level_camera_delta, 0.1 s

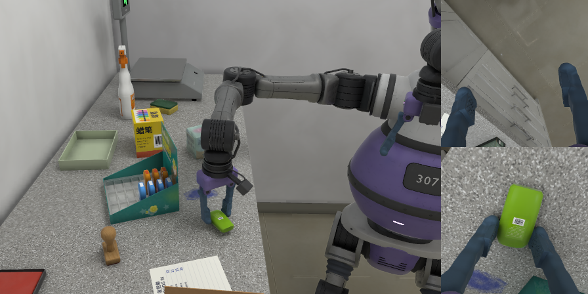R 4 576 744, 0 100 0, -85 0 -52, 39. L 399 367 673, 0 100 0, 92 0 -40, 100. Camera 607, 1 47 88, 100 -2 0

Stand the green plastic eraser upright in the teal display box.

R506507504500510500495 L500500500
